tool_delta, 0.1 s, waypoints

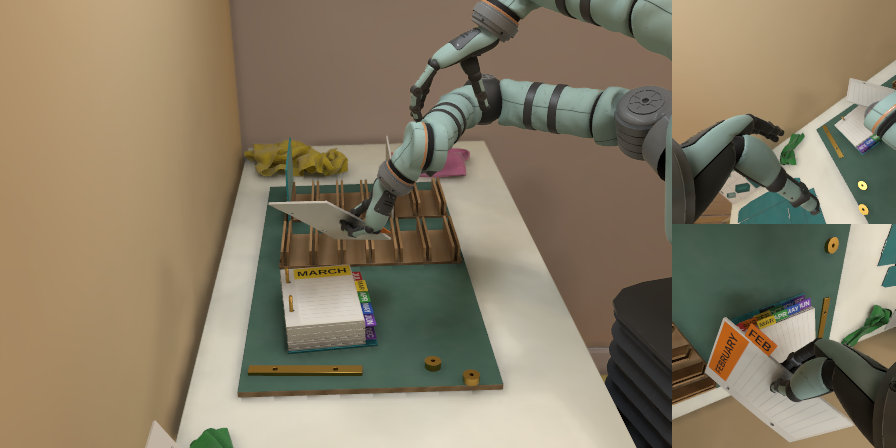R 4 615 1280, -68 41 61, -15 73 -66, 0, tips 13 35 104, 19 45 105, 5 45 106. L 148 356 1088, 0 100 0, 97 0 23, 81, tips 13 10 103, 18 -89 104, 3 -90 105. Base. Camera 800, -1 44 90, 100 3 0

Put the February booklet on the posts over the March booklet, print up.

R500517501503481480500t504536477i496482490m498480487 L500500501
